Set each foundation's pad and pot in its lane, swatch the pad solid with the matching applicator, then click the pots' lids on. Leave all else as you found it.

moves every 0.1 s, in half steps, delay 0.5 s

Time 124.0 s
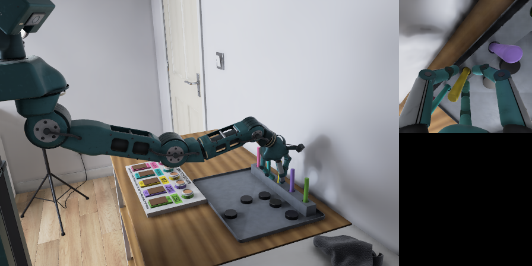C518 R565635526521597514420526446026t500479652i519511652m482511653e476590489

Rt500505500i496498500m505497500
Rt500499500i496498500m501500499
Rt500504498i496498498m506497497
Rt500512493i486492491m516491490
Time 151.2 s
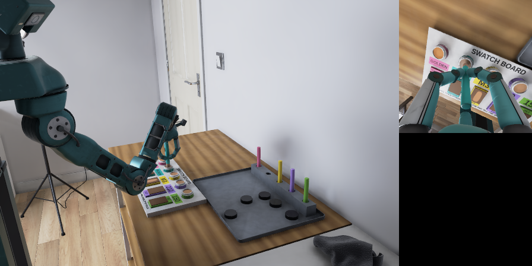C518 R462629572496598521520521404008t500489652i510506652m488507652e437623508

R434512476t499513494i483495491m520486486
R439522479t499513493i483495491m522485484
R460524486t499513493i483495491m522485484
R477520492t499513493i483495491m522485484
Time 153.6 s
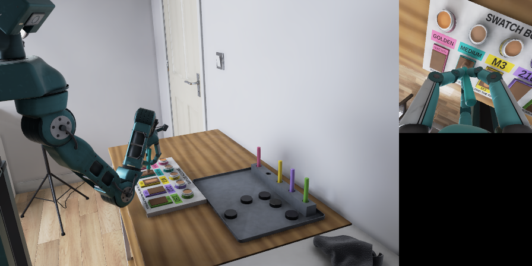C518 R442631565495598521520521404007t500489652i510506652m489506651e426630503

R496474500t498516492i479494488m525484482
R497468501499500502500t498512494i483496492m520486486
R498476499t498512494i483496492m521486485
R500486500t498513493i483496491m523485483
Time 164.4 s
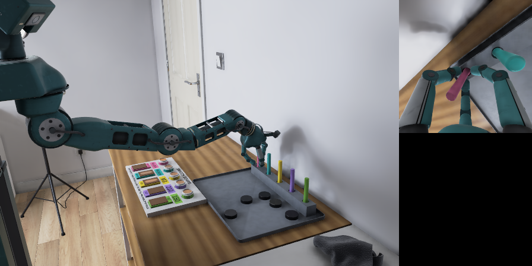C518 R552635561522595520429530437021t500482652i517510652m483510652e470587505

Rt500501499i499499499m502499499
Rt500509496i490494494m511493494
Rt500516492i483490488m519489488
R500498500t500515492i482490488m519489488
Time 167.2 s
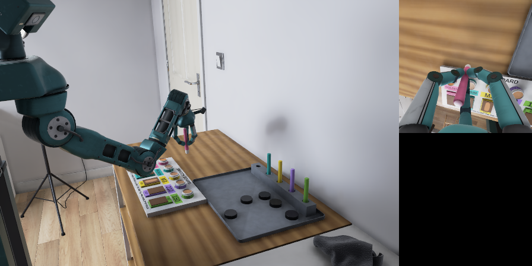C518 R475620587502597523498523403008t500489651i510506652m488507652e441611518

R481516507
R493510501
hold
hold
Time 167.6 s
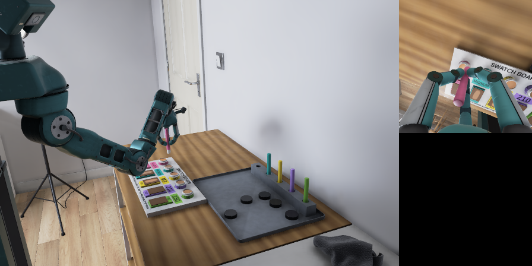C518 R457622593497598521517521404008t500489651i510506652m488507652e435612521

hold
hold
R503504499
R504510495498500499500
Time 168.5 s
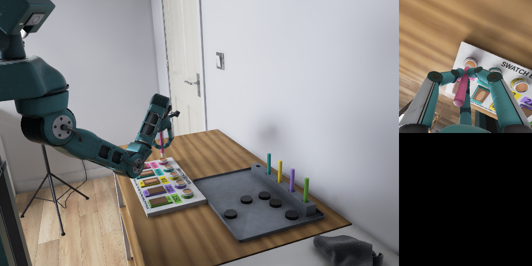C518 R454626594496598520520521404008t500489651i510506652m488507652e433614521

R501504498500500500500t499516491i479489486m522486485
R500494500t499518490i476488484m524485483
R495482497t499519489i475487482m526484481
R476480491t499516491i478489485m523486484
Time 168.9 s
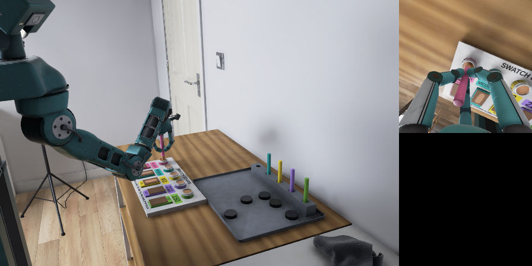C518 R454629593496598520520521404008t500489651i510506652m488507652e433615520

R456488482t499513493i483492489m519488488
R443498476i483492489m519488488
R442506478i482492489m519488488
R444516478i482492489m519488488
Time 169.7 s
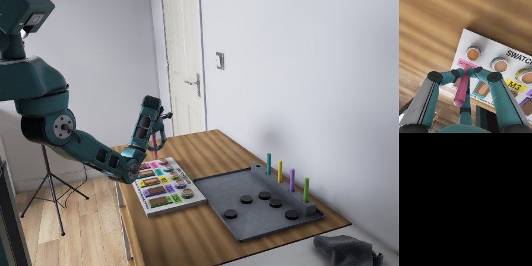C518 R443627589496598521520521404008t500489651i510506652m488507652e427620518

R472504489t499513493i482492489
R459504483t499515492i480491487m521487485
R451502482t499517490i478489485m524485482
R457502484t499519489i476488483m526484479
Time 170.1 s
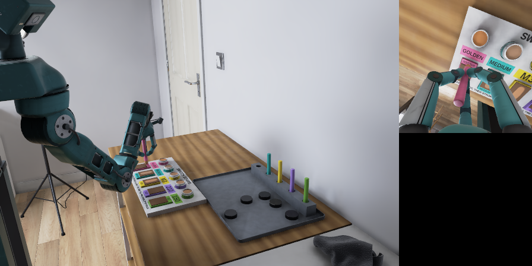C518 R436630586496598520520521404008t500489651i510506652m488507652e423624515

R470502488t499518489i476488483m526484479
R496502498i476488484m526484480
R521502507t499516491i478490486m524485483
R539502516t499518490i476489484m526484480
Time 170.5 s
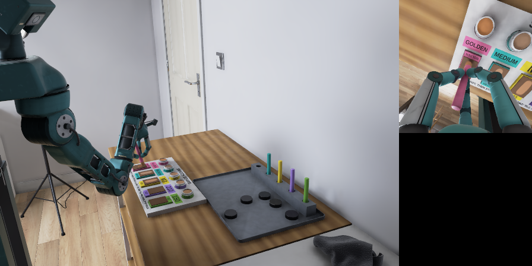C518 R428631583497598521520521404007t500489651i510506651m488507652e418627513

R549502518t499518489i476488483m526484480
R546502519t499519489i475488482m525484481
R534502513t499519489i475488482m525484481
R505502503t499518489i475488482m525484481
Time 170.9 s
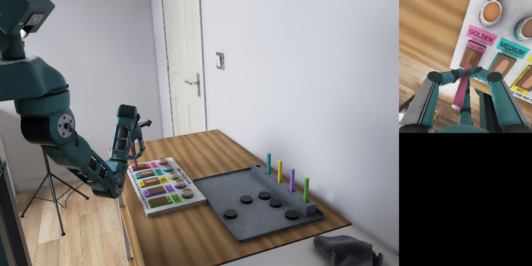C518 R425631582496598521520521404007t500489651i510506651m488507652e416628512

R482502492t499518489i475488482m525484481
R463502485t499518489i475488482m525484481
R453502483t499518489i475488483m525484481
R457502484t499518490i476489484m526484481
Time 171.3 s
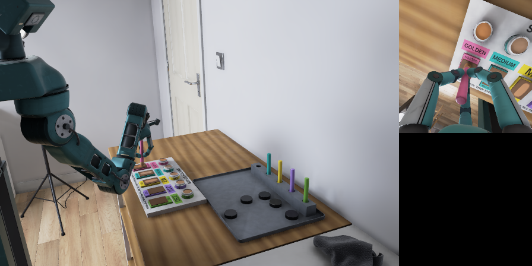C518 R434631585495598520520521404007t500489651i510506652m489507651e421625514

R470502488t499518490i476489484m526484481
R496502498t499518489i476489483m526484480
R521502507t499518489i476489483m526484480
R539502516t499518489i476489483m526484480
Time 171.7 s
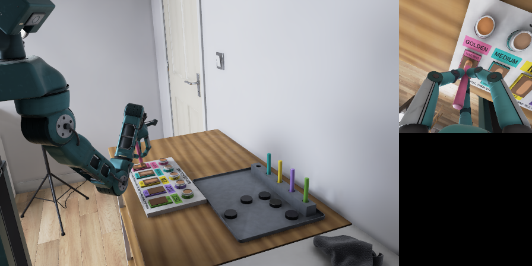C518 R429631583496598520520521404007t500489651i510506651m488507652e419626513

R548502520t499518490i476489484m525484481
R546502519t499518489i475489483m525484481
R538502513t499518489i475489483m525484481
R523494508t499518490i475489483m525484482
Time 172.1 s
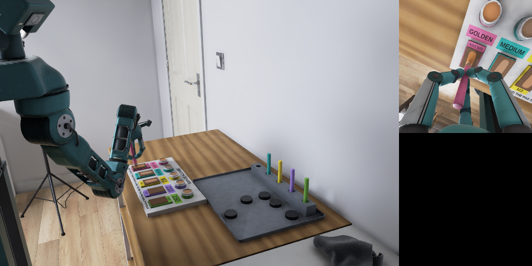C518 R425631582496598520520521404007t500489651i510506651m488507652e416628512

R510486502t499518490i475489483m525484482
R492480494t499516491i478490486m522485484
R477476487t499512494i482493490m519488488
R467478480t499512494i482493490m519488488
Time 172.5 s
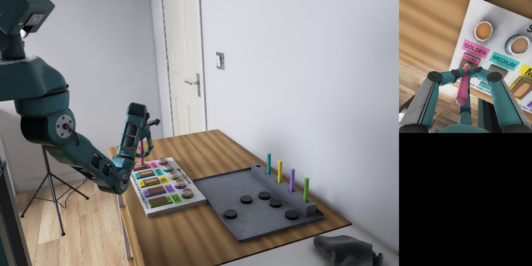C518 R434631585495598520520521404007t500489651i510506651m489507651e422625514

R464484479t499513493i482493489m519488487
R465490480t499513493i482493489m519487487
R472492485t499513493i482493489m519487487
R483496490t499513493i482493489m519487487
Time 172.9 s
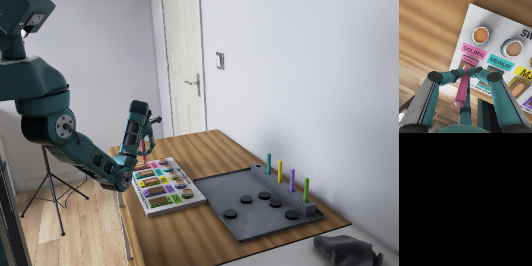C518 R433627584496598520520521404008t500489651i510506652m488507652e422624516

R491498496t499513493i482493489m519487487
R496498498t499513493i482493489m519487487
Rt499513493i482493489m519487487
Rt499513493i482493489m519487487
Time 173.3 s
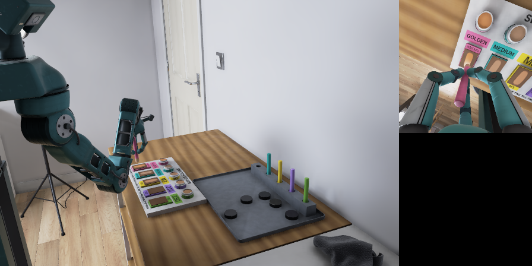C518 R427625580496598520520521404008t500489652i510506652m488507652e419625515

Rt499513494i482493490m519487487
R501498498t499513494i482493490m519487487
R508488497500502500500t499513493i482493489m519487486
R520478496500506500500t499513493i482493489m519487487
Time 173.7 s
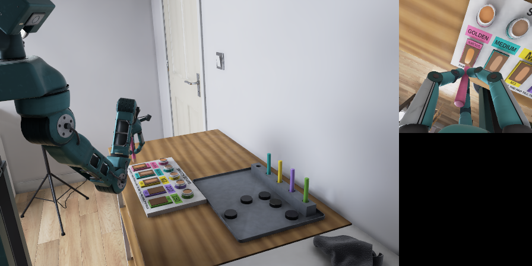C518 R425624580496598520520521404008t500489652i510506652m488507652e418625515

R550474492502514501500t499513493i482493489m519487487
R578478488503520499500t499513493i482493489m519487487
R598484484503524499500t499513493i482493489m519487487
R603492482502526501500t499513493i482493490m519487487
R605498483504526502500t499513493i482493490m519487487
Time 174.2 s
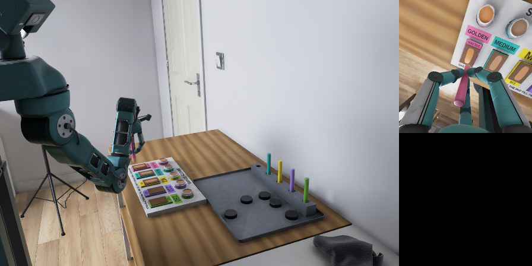C518 R426623579496598520520521404008t500489652i510506652m488507652e419625516

R605500483503524499500t499513493i482493490m519487487
R605500483503524497500t499513493i482493489m519487487
R605500483503526497500t499513493i482493489m519487487
R605500483503526499500t499513493i482493489m519487486
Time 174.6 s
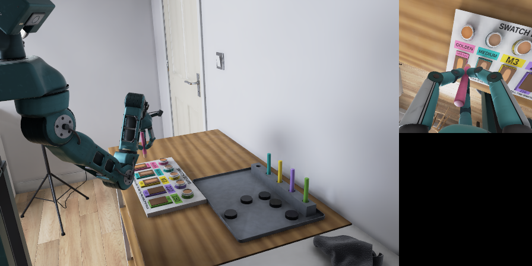C518 R440619577499598522507522403008t500489652i510506652m488507652e426622516

R605500483503526499500t499513493i482493490m519487487
R605502483503526497500t499513493i482493490m519487487
R605500483503526497500t499515491i479492487m522486484
R605500483503524497500t499517490i477490485m524484482
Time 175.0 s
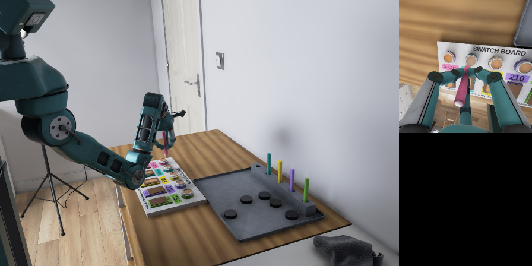C518 R463618574503597524489524404008t500489652i510506652m488507652e436620512

R605500483503524497500t499519489i475489483m526483480
R603500482503526497500t499518489i475489483m526483480
R602500484503526497500t499518489i475489483m526483480
R604500484502526496500t499518489i475489483m526483480
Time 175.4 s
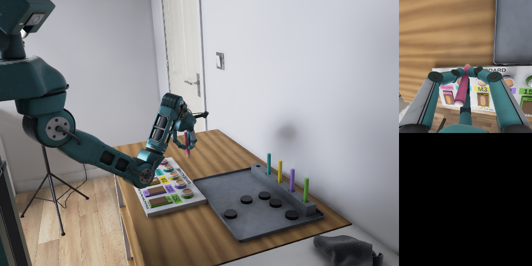C518 R488619570508596525469526409008t500489652i510506652m488507652e447616508

R605500483502526496500t499518489i475489483m526483480
R604502484503524497500t499518490i475489483m526483480
R602504484503524497500t499518490i475489483m526483480
R595508485502524496500t499518489i475489483m526483479
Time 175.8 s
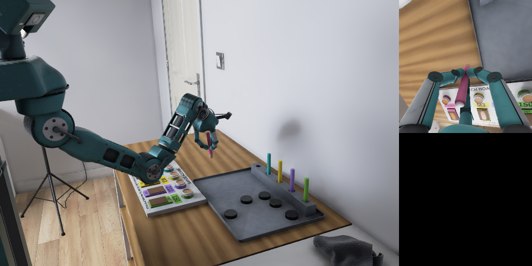C518 R508619566513596525455528415007t500489652i510506652m488507652e453611506

R583512488502520496500t499518489i475489483m526483479
R559518492502516496500t499518489i475490483m526483479
R539522496502510496500t499518489i475490483m526483480
R518518499t499518489i475490483m526483480
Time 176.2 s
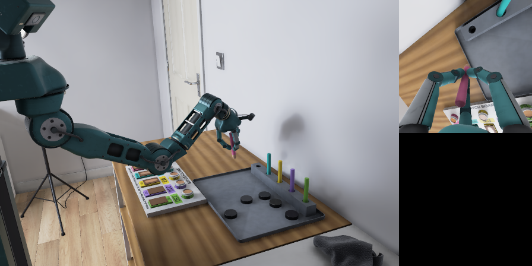C518 R530619563519595523441530425007t500489651i510506652m488507652e461602505

R506508501t499513493i481493489m520487486
R502504501t499512494i482494490m519487487
Rt499512494i482494490m520487487
Rt499512493i482494489m520487486
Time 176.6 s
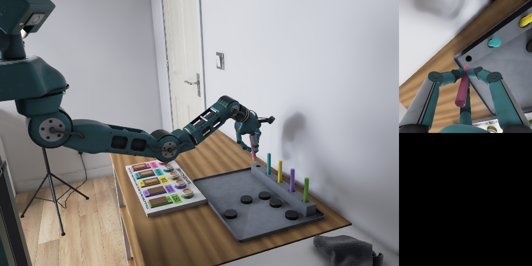C518 R549622560523595521430532436007t500489651i510506652m488507652e468591504

Rt499513493i482494490m520487486
Rt499513493i482494490m520487486
Rt499512493i482494490m520487486
Rt499511494i484495491m517488488
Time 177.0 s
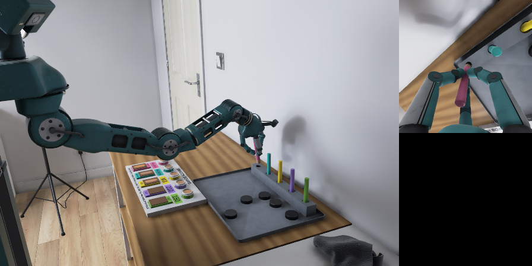C518 R551625560524595521430532436008t500489652i510506652m488507652e468591504

R500502500t499509495i487497493m515490490
R499506502t499507497i489498495m513491492
R499510502t499506497i490498496m512492493
R499514502t499506497i491499496m511492493
R500518500t499506497i492499496m510493494
R502518501t499505498i492499497m509493495
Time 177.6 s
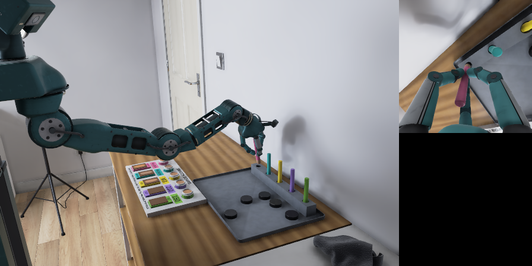C518 R551624560524595521430533436008t500489652i510506652m488507652e468591504

R505516503t499505498i492500497m509493495
R509514504502502501500t499505498i493500497m509493494
R508514506t499505498i493500497m511492494
R508514506500500500500t499505498i493500497m510492494
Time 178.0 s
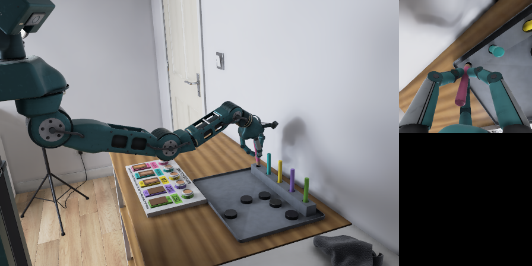C518 R551627560525595521430533436009t500488652i511506652m488507652e468592504

R505516504t499505497i493500497m509493494
R502516501t499506497i492500497m509493495
R502516501t499506497i492499497m509493495
R502516501t499506497i492499497m509493495
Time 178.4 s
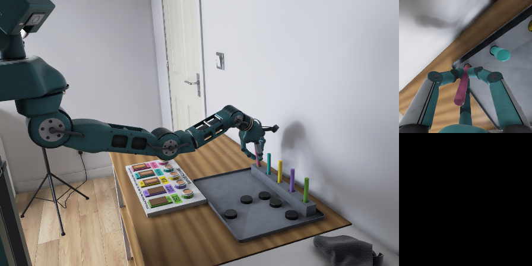C518 R551630561524595522430532437009t500488652i511506652m488507652e468591504

R502510501t499506497i492499497m509493494
R500506500t499506497i492499497m509493495
Rt499507497i492499497m509493495
Rt499507497i491499497m509492495
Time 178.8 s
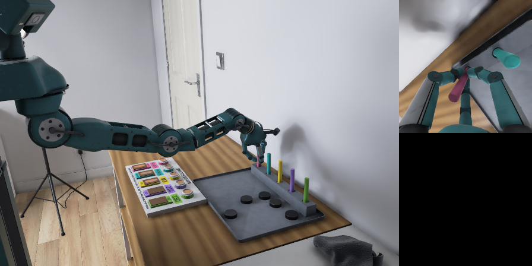C518 R552634561524595522430532437009t500487652i511506652m488507652e469588505

Rt499507496i491499496m510492494
Rt499507496i490498496m510492494
Rt499506497i492499497m508494496
Rt500502499i497500499m503498498
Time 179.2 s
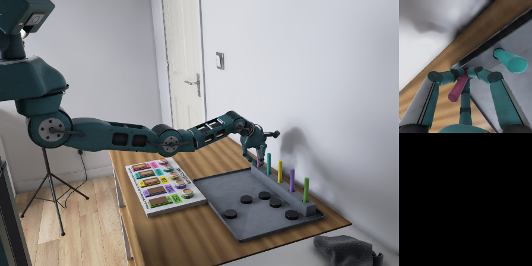C518 R553635561524595522430532437009t500487652i511506652m488507652e469588505

R500502500500498500500t500499500i501500500m499500500
Rt500499500i501501500m499501500
Rt500498500i502501500m499501500
Rt500498500i502501500m498501500
Rt500494500i505503500m495503500
Rt500490500i509505500m491505500
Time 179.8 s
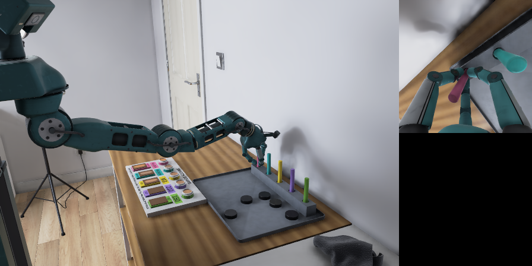C518 R552635561524595522430532437010t500487652i511506652m487507652e469588505

Rm493504500
hold
R502492501e502490501
R500478500e502474501
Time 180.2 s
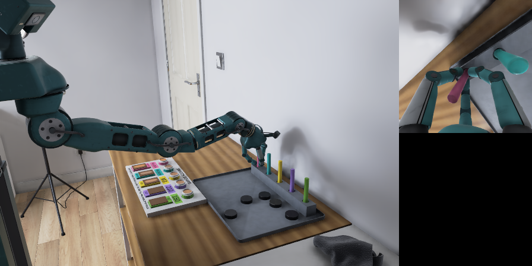C518 R552636561524595522430532436017t500484652i514508652m485509652e469589505

R500464500e501462498
R500462500e500462500
R498476499e500474500
R500490500e500490500
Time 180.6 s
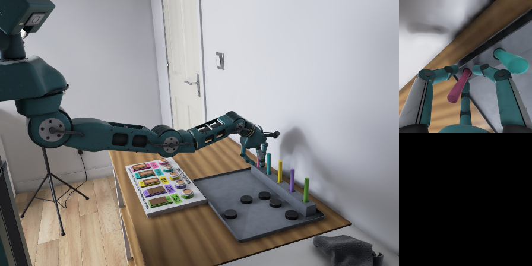C518 R552636561524595522430532436033t500475652i521512652m478513652e469589505

hold
hold
hold
hold
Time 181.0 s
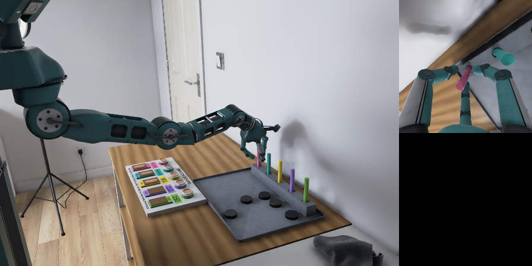C518 R553629561524595522430532436034t500475652i522512652m478513652e469582505

R500484500
R501464498
R503438495500502500500
R505422485500506500500
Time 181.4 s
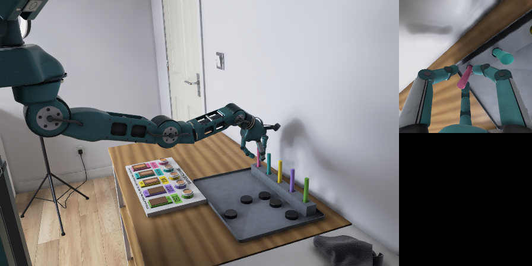C518 R553628561524595522430532436034t500475652i522512652m478513652e469581505

R513426458499510502500
R524444429499512502500
R532466411499512502500
R534484403499512502500
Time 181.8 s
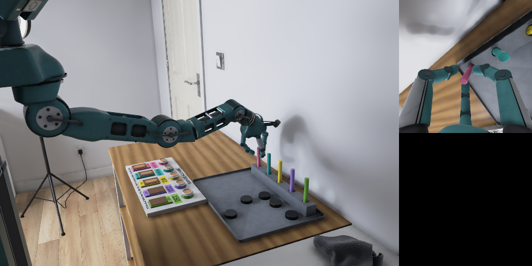C518 R553621561524595522430532437034t500475652i522512652m478513652e470580505

R534496403499514502500
R534500403499514502500
R534504403499512502500
R534506403499512502500
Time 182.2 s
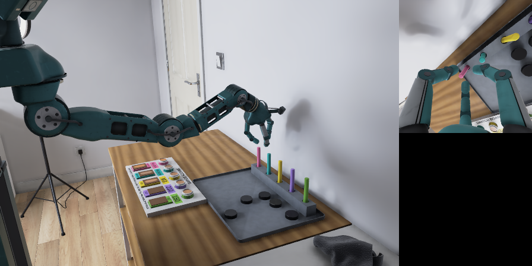C518 R557609548525595520425532442034t500475652i522512652m478513652e473579499

R532510411497512501500
R529512423497512501500
R521518441500508500500
R514520460500506500500
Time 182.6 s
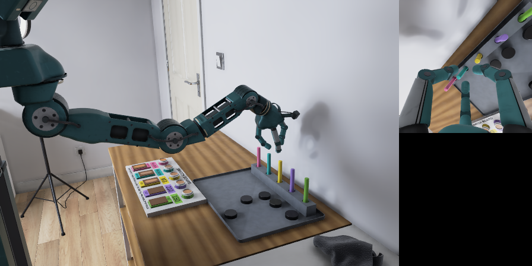C518 R565609528526595517419531450034t500475652i522512652m478513652e476580489

R507516479
R503508493
hold
hold
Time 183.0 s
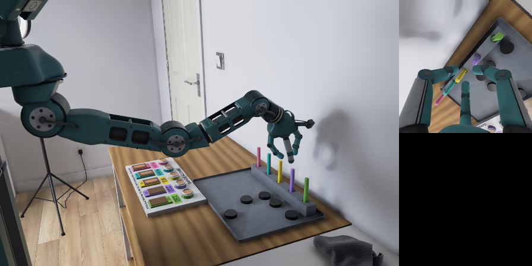C518 R570611512526596514415530456034t500475652i522512652m478513652e478580483

hold
R499508502
R499518502
R499534502
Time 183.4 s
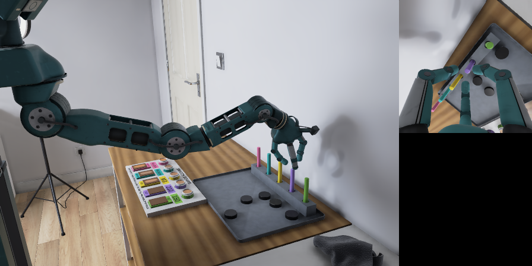C518 R572614508526596514415530457034t500475652i522512652m478513652e479580480

R500546500
R498554499
R500556500
R500552500498500499500
R500548500
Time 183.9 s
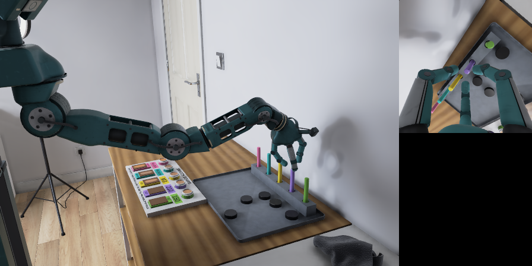C518 R571616508526596514415529457034t500475652i522512652m478513652e478582480

R500536500
R500524500
R500514500
R500508500
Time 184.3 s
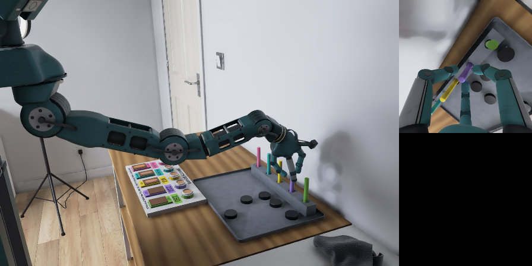C518 R571626508526596514415529457034t500475652i522512652m478513652e477584480

hold
hold
Rt500503500i498499500m502499500
Rt500505500i496498500m503498500
